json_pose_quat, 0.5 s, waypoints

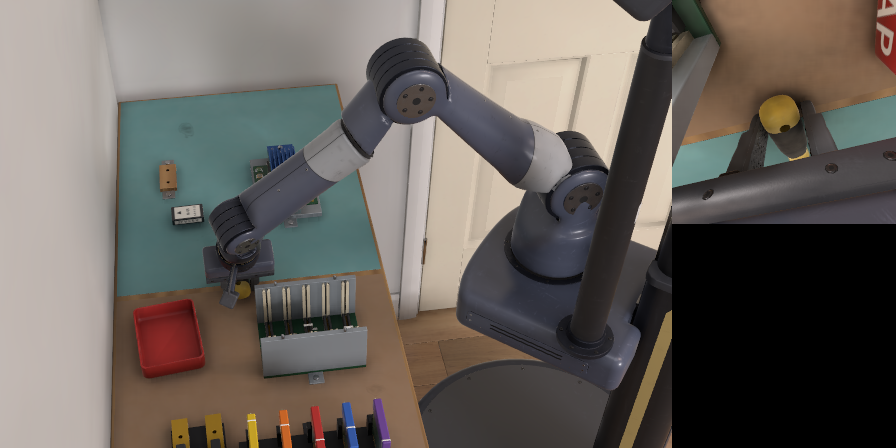R 488 331 15, 23 -25 -94, 73 68 1, 36. Base. Camera -256 1214 1245, 38 -61 -69, -85 -53 0
{"arm": {"position": [0.488, 0.331, 0.015], "rotation": [0.159, 0.395, 0.902, -0.067], "gripper": 0.036}, "base": [0.000, 0.000, 0.000]}

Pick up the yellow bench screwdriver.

{"arm": {"position": [0.487, 0.332, 0.030], "rotation": [0.145, 0.410, 0.900, -0.040], "gripper": 0.000}}
